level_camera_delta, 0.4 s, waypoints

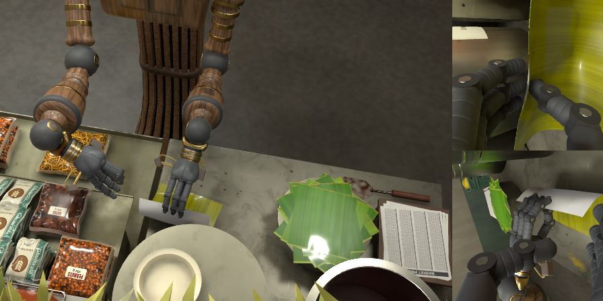R -180 1211 563, 80 54 -27, -51 84 17, 39, tips 0 17 124, 23 74 147, 0 74 147, -23 74 147. L -54 1334 541, -26 48 -84, 14 88 46, 0, tips 0 10 145, 23 -11 147, 0 -8 145, -23 -12 147. Camera 2410, 6 87 48, 100 -7 0

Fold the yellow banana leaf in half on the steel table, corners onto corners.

R500500500500500499501t500500499 L500530520476500507500t500494498i500500499m500503498r500500500
